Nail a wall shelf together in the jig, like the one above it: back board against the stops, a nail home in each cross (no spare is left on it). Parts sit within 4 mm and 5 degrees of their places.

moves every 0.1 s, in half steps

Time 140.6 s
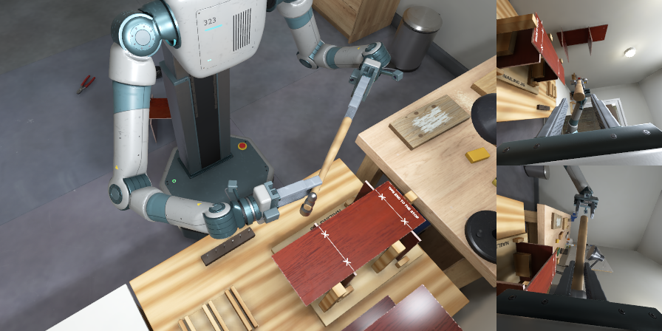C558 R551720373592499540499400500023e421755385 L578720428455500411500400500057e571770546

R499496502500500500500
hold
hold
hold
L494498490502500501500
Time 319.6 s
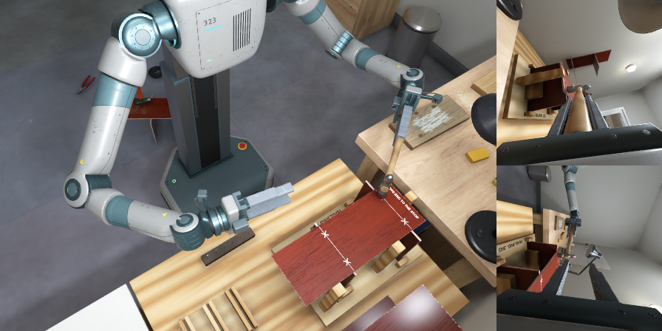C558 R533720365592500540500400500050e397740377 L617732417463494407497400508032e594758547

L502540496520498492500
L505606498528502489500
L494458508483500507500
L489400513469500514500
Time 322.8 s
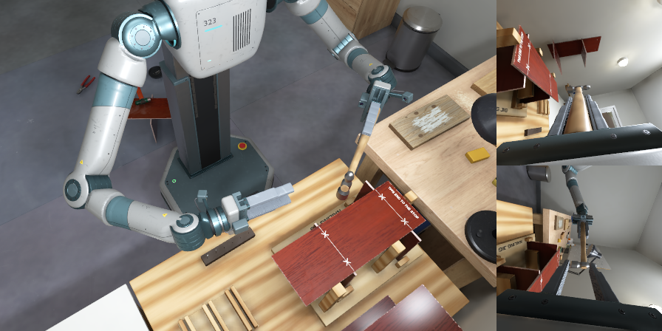C558 R533720365592500540500400500050e397740377 L582717404461491408501400509032e597757544

L382508450511506501500e505512438
L394504453506506501500e486526431
L415500464504506502500e477530438
L441498476e477526451
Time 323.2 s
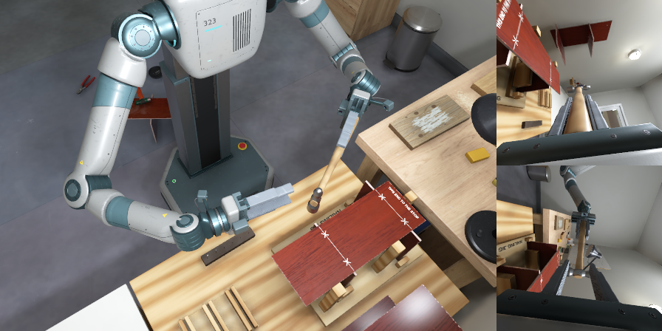C558 R532720365592500540500400499050e397740377 L566719396458498409500400502032e597759534

L468496489499502502500
hold
L495494502
hold
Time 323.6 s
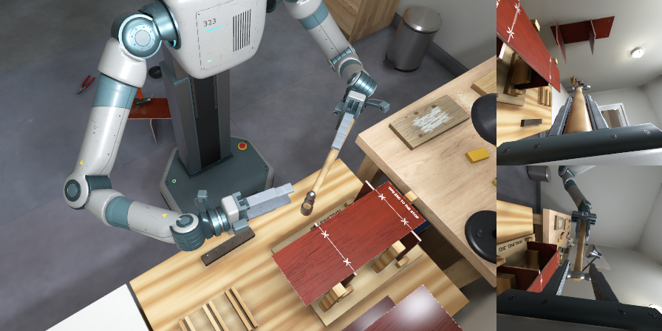C558 R532720365592500540500400499050e397740377 L563719395458499409500400501032e596760531

L497494501494500504500
L497494501
hold
L498494504495500502500
L498494504
hold
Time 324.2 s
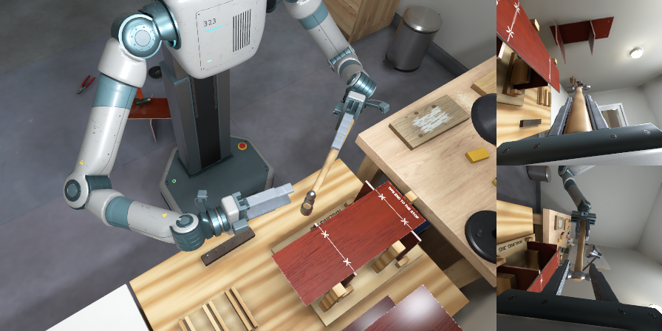C558 R532720365592500540500400499050e397740377 L563719395458498409501400501032e595761531

hold
R512498508
R526498515498502499500
R552498525498504499500
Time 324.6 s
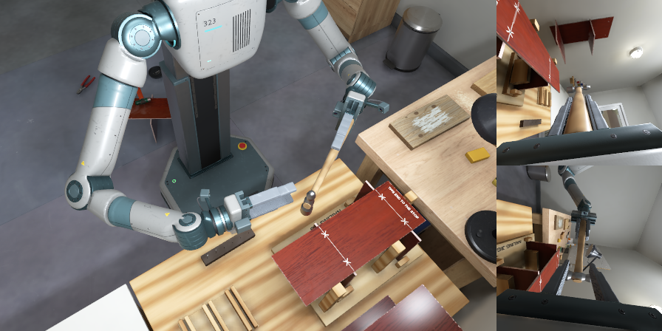C558 R534720366592500539500400500050e398740377 L563719395458498409501400501032e595761531

R568498533497504501500
R574496536497504501500e553502483
R568496530e550500484 L499494502494500504500
R554498526e544500488
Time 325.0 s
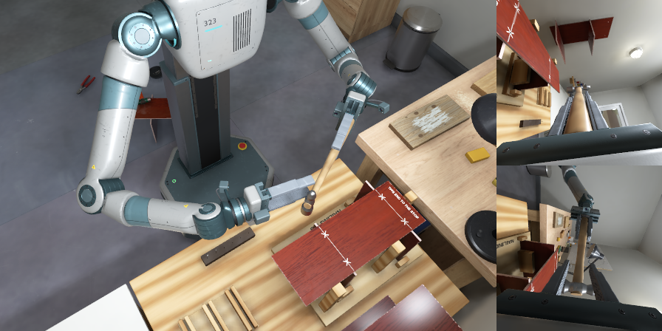C558 R547720371593500537500400501050e406741375 L563719395458498409501400502032e595761531

R541498520 L496494503
R524498514
hold
hold
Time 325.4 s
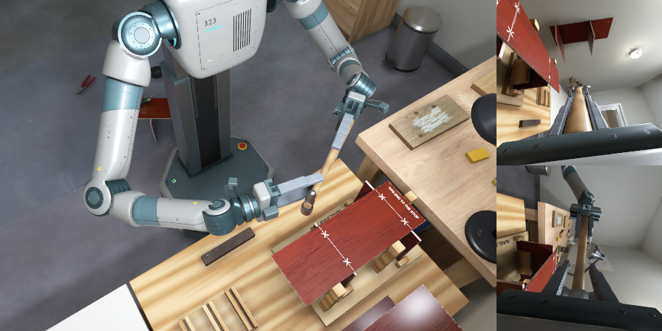C558 R551720373593501537500400501050e411742374 L563719395458498409501400502032e595761532

R499498502500500500460
R499498502500500500460
R499498502500500500460
R498500504500500500477
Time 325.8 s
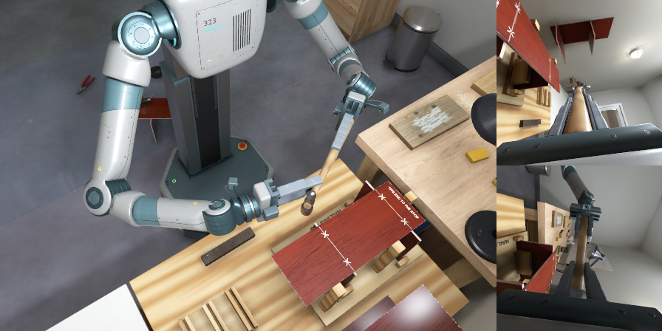C558 R551720373593500537500400501023e411742374 L563720395458498409501400502032e595761531

hold
hold
L497494501498500499524
hold
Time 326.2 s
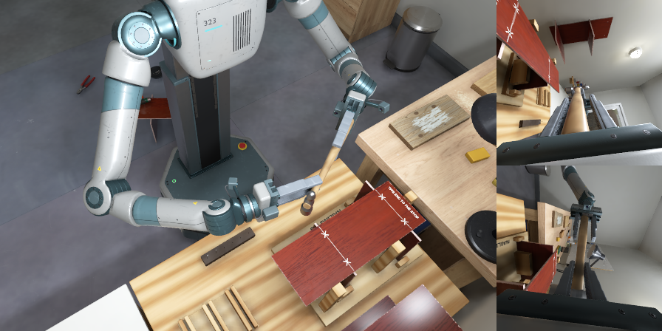C558 R551720373593500537500400501023e411742374 L563719395458498409501400502050e595760531

hold
R499494502 L495500502
hold
hold
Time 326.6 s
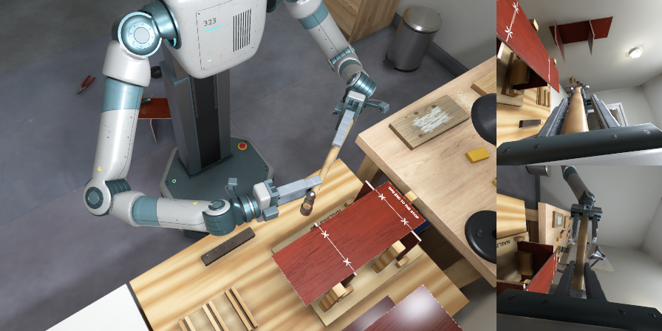C558 R551720373593501537501400501023e411742374 L563719395458498409501400502056e595761531

hold
hold
L501498507
L506496516
L516496536
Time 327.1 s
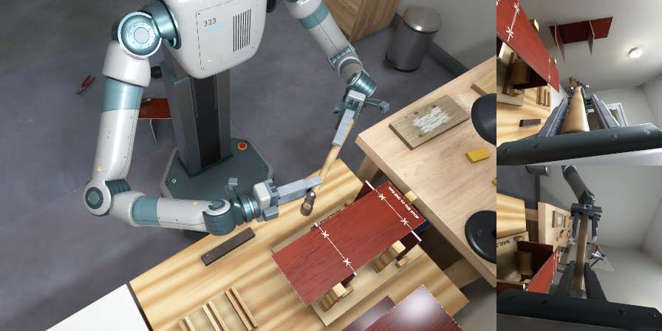C558 R551720373593501537500400501023e411742374 L563719396458498409501400502056e595760532

L526498561
L536500586
L545500606e518446624
L549498615e504444631
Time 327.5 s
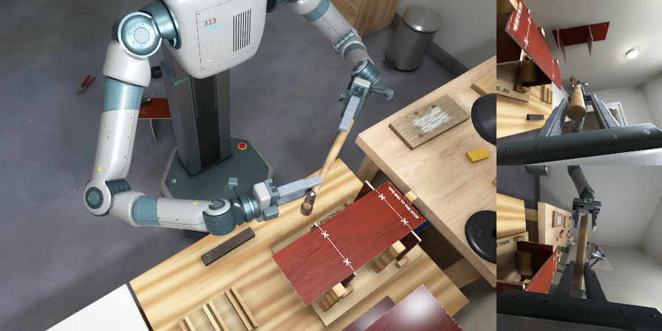C558 R551720373593501537500400501023e411742374 L570719410458498409501400502056e599754548

L550498617e481454626
L540498597e471468597
L524498560e475486557
hold
